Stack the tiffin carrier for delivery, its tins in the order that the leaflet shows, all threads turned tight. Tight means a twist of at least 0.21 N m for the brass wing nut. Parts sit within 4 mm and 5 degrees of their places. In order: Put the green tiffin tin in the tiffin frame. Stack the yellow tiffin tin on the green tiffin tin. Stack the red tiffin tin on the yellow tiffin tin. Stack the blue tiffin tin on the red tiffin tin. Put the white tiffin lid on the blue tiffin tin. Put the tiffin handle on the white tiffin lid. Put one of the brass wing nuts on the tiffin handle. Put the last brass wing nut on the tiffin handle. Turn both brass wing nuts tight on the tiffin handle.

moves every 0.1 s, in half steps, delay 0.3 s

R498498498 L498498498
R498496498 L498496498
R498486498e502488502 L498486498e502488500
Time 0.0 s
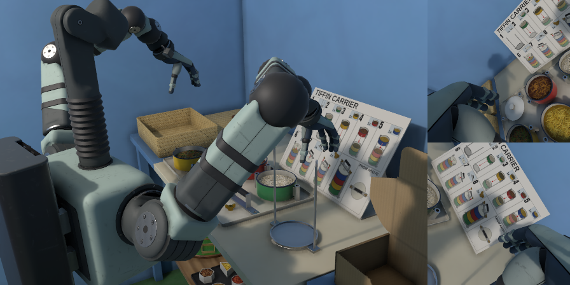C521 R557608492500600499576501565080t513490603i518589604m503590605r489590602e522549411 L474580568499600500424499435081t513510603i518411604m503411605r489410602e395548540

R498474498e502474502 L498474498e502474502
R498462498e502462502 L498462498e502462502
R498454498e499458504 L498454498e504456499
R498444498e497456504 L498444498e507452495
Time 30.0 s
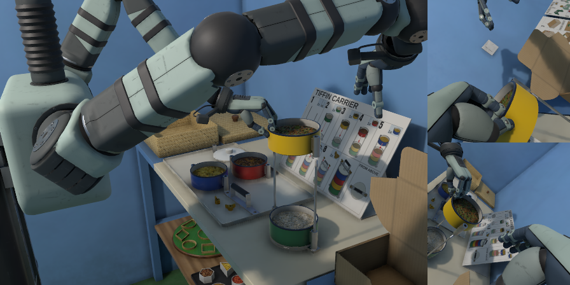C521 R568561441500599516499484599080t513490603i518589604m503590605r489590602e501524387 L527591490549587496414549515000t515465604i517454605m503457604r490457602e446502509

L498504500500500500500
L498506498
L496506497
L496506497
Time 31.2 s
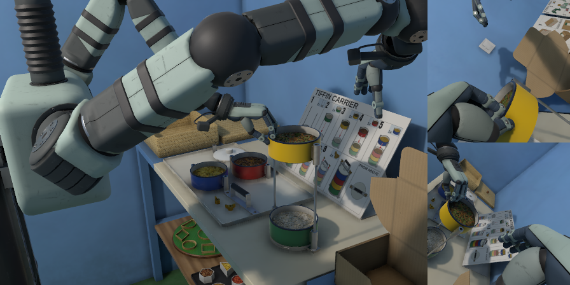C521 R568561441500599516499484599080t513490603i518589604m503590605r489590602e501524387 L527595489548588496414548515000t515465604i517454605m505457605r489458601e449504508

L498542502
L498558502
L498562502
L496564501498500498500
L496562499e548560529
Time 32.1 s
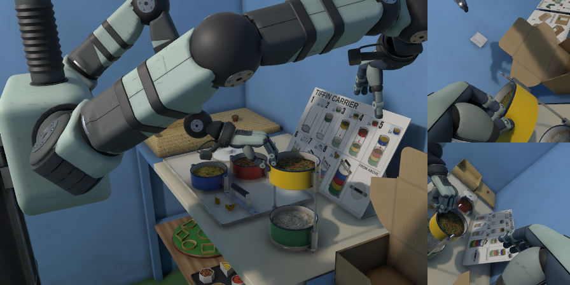C521 R568561441500599516499484599080t513490603i518589604m503590605r489590602e501524387 L527616489548588496414548515000t515465604i517454605m505457605r489458601e466521512

L496564499
L496558501
L496544501m499505498r502509495e519548497
L496530499e511536506
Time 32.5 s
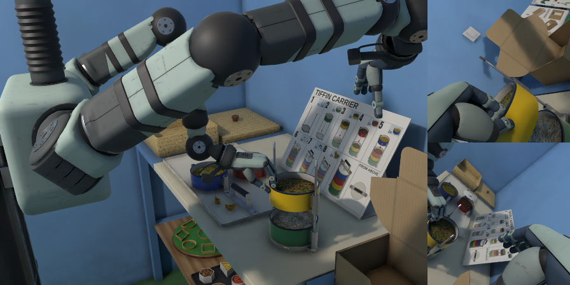C521 R568561441500599516499484599080t513490603i518589604m503590605r489590602e501524387 L527631489548588496414548515000t515465604i517454605m505457605r489458601e473535514

L498514502
hold
Lt496464476m500506497
hold
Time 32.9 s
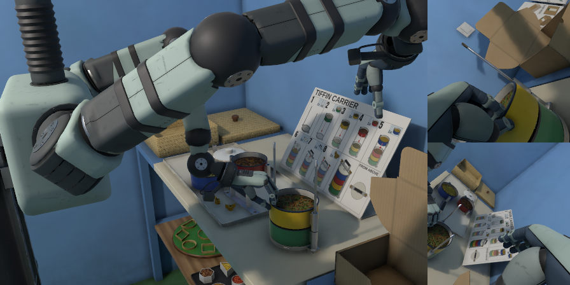C521 R568561441500599516499484599080t513490603i518589604m503590605r489590602e501524387 L527641489548588495414548515000t515465604i517454605m504457604r489458601e476543514

L498500500500500500500t498470483i499521488m500505498r502507496
Lt497490496i500508497m500502500r501502499
Lt500501500i500499500m501500500r500499500
Lm500499500
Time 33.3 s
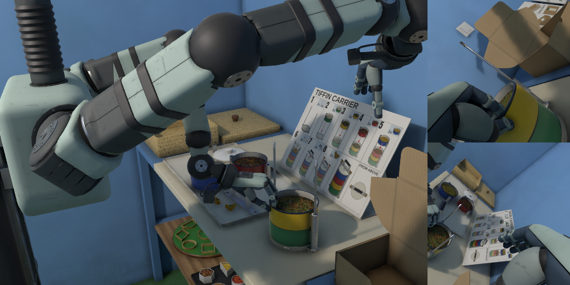C521 R568561441500599516499484599080t513490603i518589604m503590605r489590602e501524387 L527641489548588495414548515000t515465604i517454605m503457604r489458601e476543514

L498496502m500499500r500499500
L495476505t499500500i500500499m500499500
L494458515t499502500i500498500m500497500r500497500
L487468547t498506499i500493499m500492500r500491500e491472507
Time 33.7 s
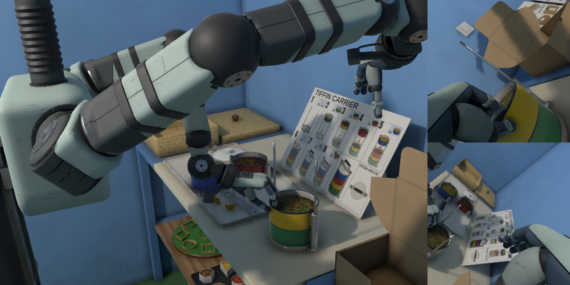C521 R568561441500599516499484599080t513490603i518589604m503590605r489590602e501524387 L527640489548588495414548515002t516468604i517451606m503455605r489456602e475542514

L482488580t498508499i500494500m500492500r500491500e496496524
L479502598t498506500r500493500e501516533
L478508604m500497501
L479508602498498500500
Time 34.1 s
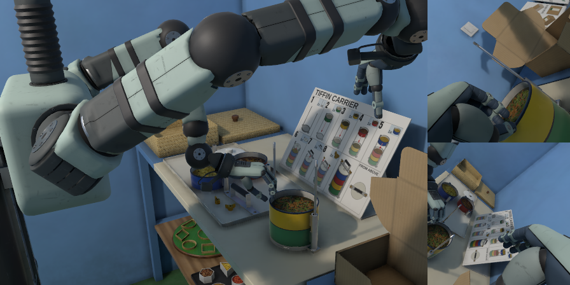C521 R567561441500599516499484599080t513490603i518589604m503590605r489590602e501524387 L526635498548588496414548515012t514473604i517447605m503449605r489449602e474537516

L477508600
L475510599
L475510599
L477510600e472522577
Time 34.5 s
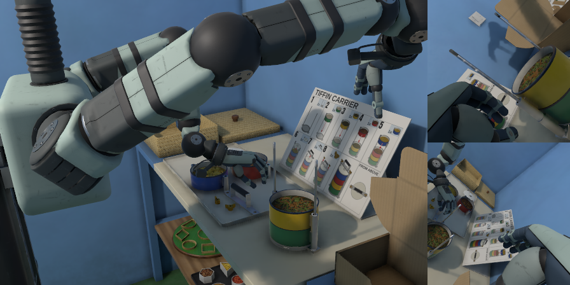C521 R568561441500599516499484599080t513490603i518589604m503590605r489590602e501524387 L522637520547588496413548514017t513476604i517446605m503446606r489446602e473543526

L477510600e453518596
L477508600e446516593
L475508599
L477508598e455522560
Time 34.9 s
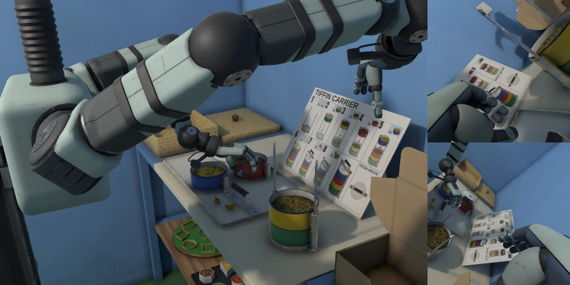C521 R568561441500599516499484599080t513490603i518589604m503590605r489590602e501524387 L517639541547588495413548514017t513476604i517446605m503446606r489446602e467549543

L478508596e451526559
L477508600e454532552
L477510598498500500500
L478508594
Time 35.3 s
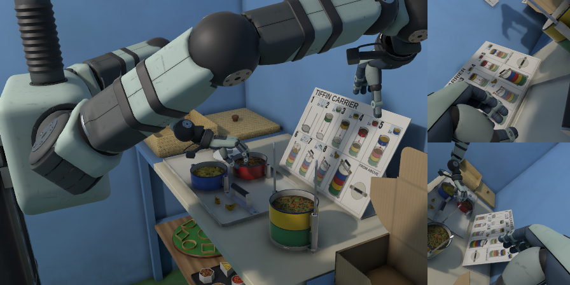C521 R568561441500599516499484599080t513490603i518589604m503590605r489590602e501524387 L513641563548588495413548514017t513476604i517446605m503446606r489446602e456553558

L479508586
L484506568
L488504551
L492500527
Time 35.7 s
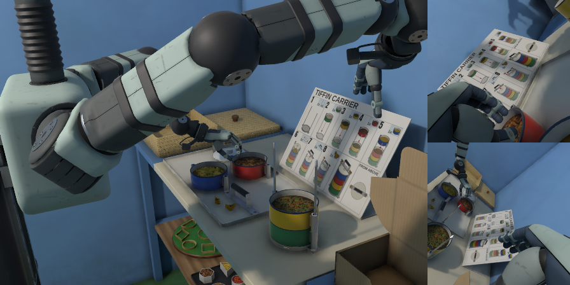C521 R568561442500599516499484599080t513490603i518589604m503590605r489590602e501524387 L509644584548588494413548513017t513476604i517446605m503446606r489446602e447561566

hold
hold
hold
hold
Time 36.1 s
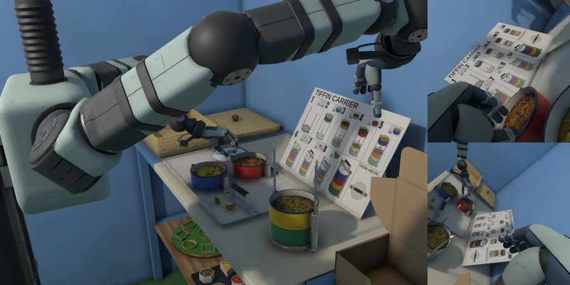C521 R568561442500599516499484599080t513490603i518589604m503590605r489590602e501524387 L507645591548588494413548513017t513476604i517446605m503446606r489446602e444565569

hold
L501498496
hold
L501498496
hold
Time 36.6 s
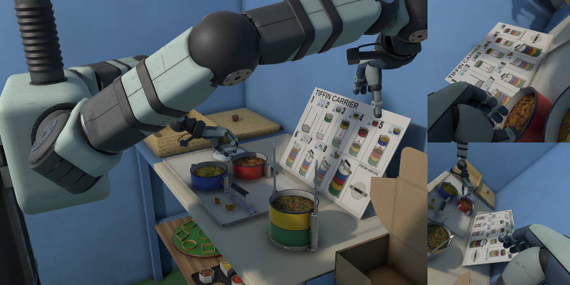C521 R568561442500599516499484599080t513490603i518589604m503590605r489590602e501524387 L507645591548588494413548513017t513476604i517446605m503446606r489446602e444565568

hold
L499518496500500502500
L499536494
L497540495
L496534497
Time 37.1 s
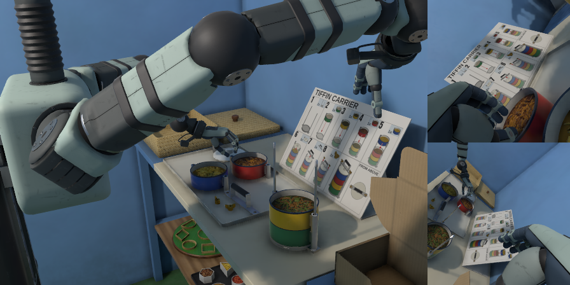C521 R568561442500599516499484599080t513490603i518589604m503590605r489590602e501524387 L508645590548588494413548513017t513476604i517446605m503446606r489446602e444566568

L498520498
hold
hold
hold
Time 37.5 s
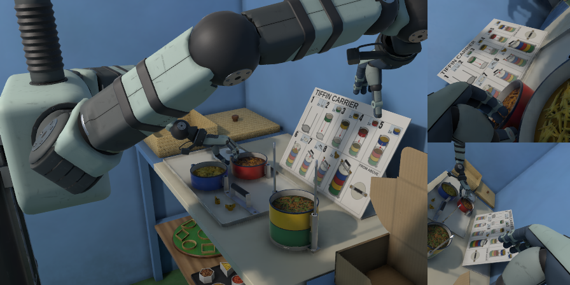C521 R568561442500599516499484599080t513490603i518589604m503590605r489590602e501524387 L507653590547588494413547513017t513476604i517446605m503446606r489446602e443574568

Lt500498500i501502500m500504499r501503501
Lt500496500i501504500m500506499r501504501
Li500504500r500505500
Lt500497500i500504500m500505500r500506500
Lt500497500i500504500m500504500r500506500
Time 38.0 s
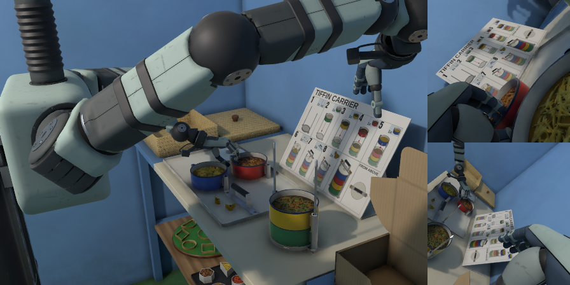C521 R568561442500599516499484599080t513490603i518589604m503590605r489590602e501524387 L508654590547588494413547513014t513474604i518447605m503449605r490448602e443574568

Lt499497500i500504500m500504500r500505500
Lt499497500i500504500m500505500r500500499
Lt500497500i500505500
Lt500500501i500505500m501500500
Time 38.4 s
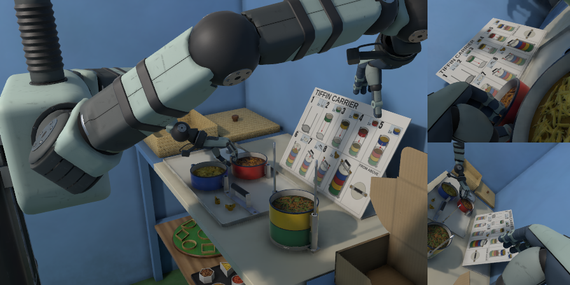C521 R568561442500599516499484599080t513490603i518589604m503590605r489590602e501524387 L508653590547588494413547513005t513471604i518452605m503454605r489453603e443574568

Lt501493498i499504499m500502499r500501499
Lt503476489i499513493m501507496r501503499
L496500497t505465478i498520488m500512493r501505498
Lt504472484i499516491m501510494r501504499
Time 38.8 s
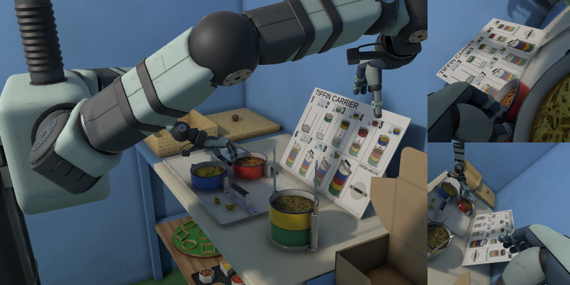C521 R568561441500599516499484599080t513490603i518589604m503590605r489590602e501524387 L508653590547588494413547513002t513470605i518454606m504456605r489452602e444574568

Lt503470482i498518490m499511494r500504498
Lt504468479i498519489m497512493r500505498
Lt505465476i499521488m497513493r500506497
Li499521487
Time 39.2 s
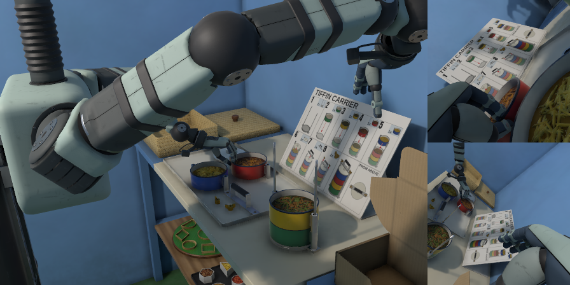C521 R568561442500599516499484599080t513490603i518589604m503590605r489590602e501524387 L507654590547588494413547513000t514466603i517456604m507457604r490453602e444573568

L498484500
L498460500
L501428494
L502404484
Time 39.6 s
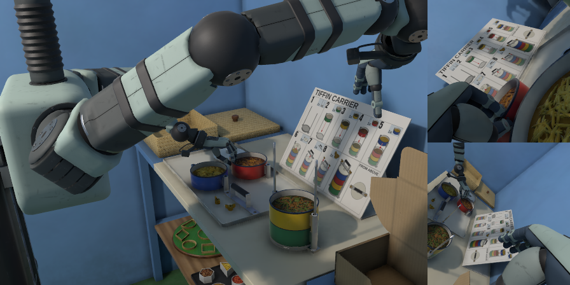C521 R568561442500599516499484599080t513490603i518589604m503590605r489590602e501524387 L507653590547588494413547513000t514465603i517456604m504457604r489454601e444573568

L504392470500504498500t504466477i499523487r501504498e506398489
L509394453500506498500e501396482
L513402439500506498500e504402472
L514406433500508498500
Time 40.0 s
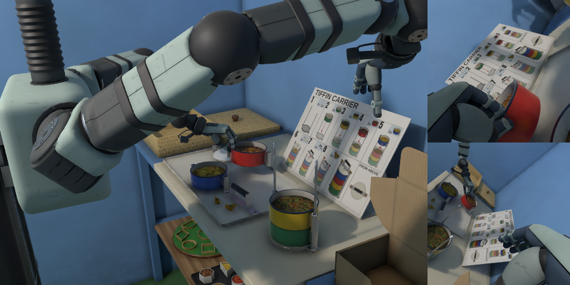C521 R568561442500599515499485599080t513490603i518589604m503590605r489590602e501524387 L508636587546588494413547513000t514465603i517455605m504457605r489455601e445554567

L514410431500508500500
L515410427500508500500
L515416423500508498500
L516422419500510498500
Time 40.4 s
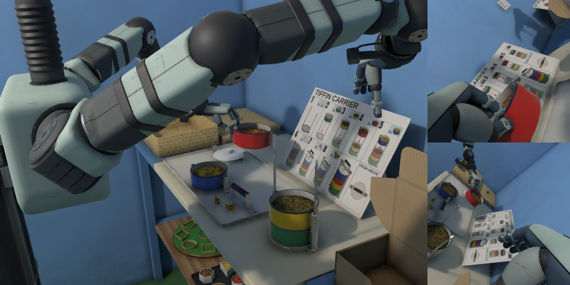C521 R568561442500599515499485599080t513490603i518589604m503590605r489590602e501524387 L511616574546588491413547518000t514465603i517455605m504457605r490455601e447533559

L517430414498510498500t503466477i499524486
L518438408498510498500
L521448402500510498500
L521454400500512498500
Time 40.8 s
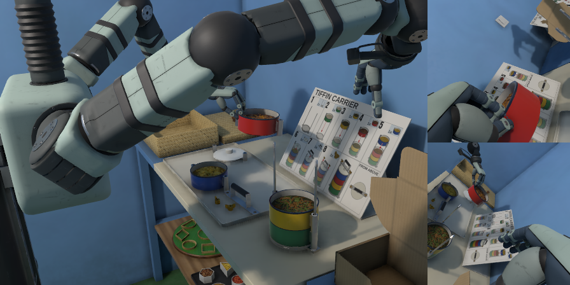C521 R568561441500599516499484599080t513490603i518589604m503590605r489590602e501524387 L515600556545588488415547523000t514465603i517455605m504457605r490455601e447518546

L521458398498512498500
L521464398498512498500e513478427
L520472396500512498500t502467477
L520480394500512498500
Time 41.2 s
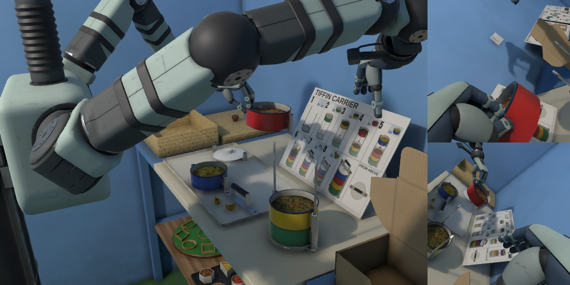C521 R568561441500599516499484599080t513490603i518589604m503590605r489590602e501524387 L520590535545588485417547530000t514465603i517455605m504457605r490455601e448509531

L522492394498512498500
L521504400498510498500
L517508414498510498500e513506466
L512508433500508498500e508504485
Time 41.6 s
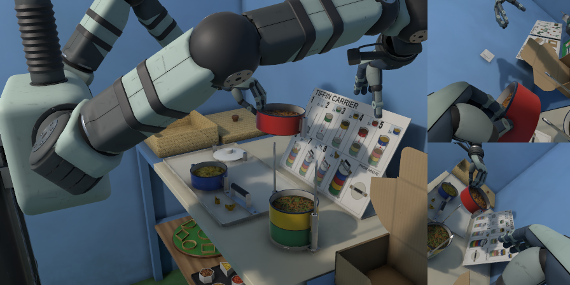C521 R568561441500599516499484599080t513490603i518589604m503590605r489590602e501524387 L525586512543588481420547537000t514465603i517455605m504457605r490455601e451506515

L506504460e505504493
L498500486t502467478
L496496497
hold
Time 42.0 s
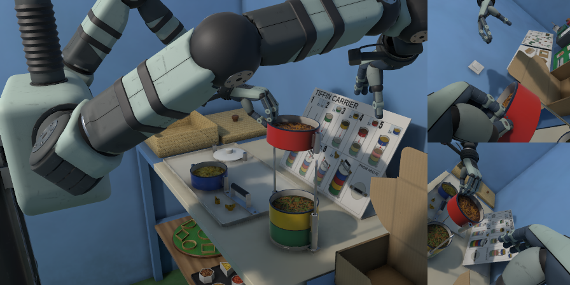C521 R568561441500599516499484599080t513490603i518589604m503590605r489590602e501524387 L528589497542588479422547542000t514465603i517455605m504457605r490454601e452506509

hold
hold
L495496503
L495496505
Lt501467478m501513492
